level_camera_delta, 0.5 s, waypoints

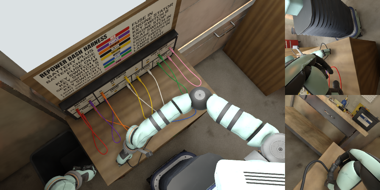R -78 1068 29, 9 99 -12, -81 0 -59, 0, tips 15 32 91, 16 43 92, 6 37 55. L -237 931 3, -38 80 47, -91 -42 -2, 10, tips 14 -23 90, 14 -56 91, 5 -36 63. Base. Camera 1075, 0 95 31, 100 0 0

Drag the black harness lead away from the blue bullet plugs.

R497498498500500500527t500474513i496530514m499500504 L500500500500500500500t500500500i499500500m500500500 B500500500
